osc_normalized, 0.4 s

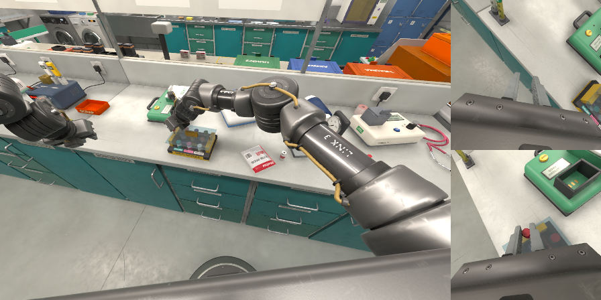R 697 179 110, 44 52 -73, 76 -65 0, 17. L 578 446 176, 56 20 -80, 34 -94 0, 26. Base. Camera 128 -7 578, 65 -6 -76, -10 -100 0

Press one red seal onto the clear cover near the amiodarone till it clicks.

[-0.005, 0.002, -0.066, 0.000, 0.000, 0.000, 0.83, 0.000, 0.000, 0.000, 0.000, 0.000, 0.000, 0.53, 0.000, 0.000, 0.000]
